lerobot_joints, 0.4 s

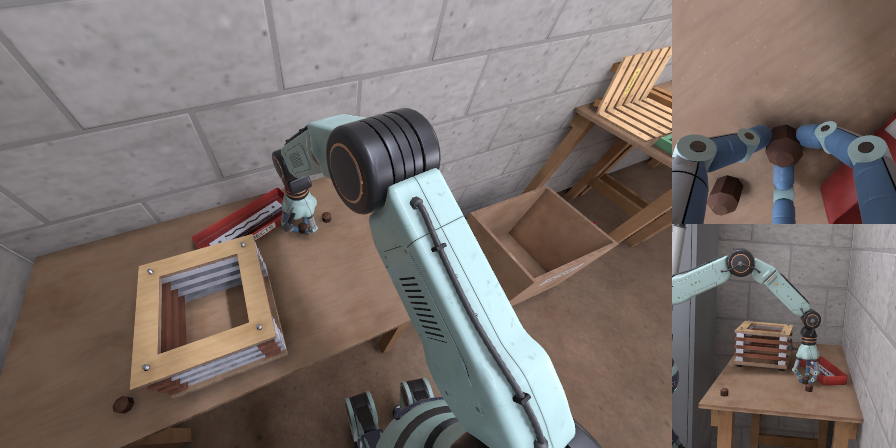R joints -18 45 77 -4 48 -13, 550 185 19, 1 0 -100, 84 55 1, 25, tips 0 -20 146, 18 10 146, -18 10 146. Torso joints 242. Base. Head -13 53. Camera 47 194 681, 59 -13 -80, -22 -98 0
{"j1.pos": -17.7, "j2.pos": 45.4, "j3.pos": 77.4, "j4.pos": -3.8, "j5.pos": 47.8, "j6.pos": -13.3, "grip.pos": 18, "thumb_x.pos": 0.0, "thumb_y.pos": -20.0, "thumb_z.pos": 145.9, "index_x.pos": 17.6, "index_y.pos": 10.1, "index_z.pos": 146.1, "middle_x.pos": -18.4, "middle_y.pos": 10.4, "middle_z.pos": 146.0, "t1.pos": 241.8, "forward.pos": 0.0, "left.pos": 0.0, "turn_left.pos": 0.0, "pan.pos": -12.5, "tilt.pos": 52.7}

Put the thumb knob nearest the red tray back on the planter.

{"j1.pos": -17.8, "j2.pos": 44.4, "j3.pos": 77.6, "j4.pos": -3.7, "j5.pos": 48.6, "j6.pos": -13.4, "grip.pos": 7, "thumb_x.pos": 0.0, "thumb_y.pos": -10.2, "thumb_z.pos": 141.6, "index_x.pos": 4.6, "index_y.pos": 2.6, "index_z.pos": 139.5, "middle_x.pos": -5.4, "middle_y.pos": 2.9, "middle_z.pos": 139.7, "t1.pos": 241.8, "forward.pos": 0.1, "left.pos": 0.3, "turn_left.pos": 0.0, "pan.pos": -12.5, "tilt.pos": 52.7}
